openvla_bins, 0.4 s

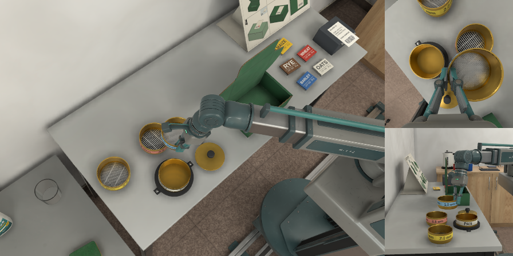R -40 60 1120, -41 46 79, -17 -89 43, 4. Camera 1135, 10 -44 -89

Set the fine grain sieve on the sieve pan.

130 188 105 129 117 109 0
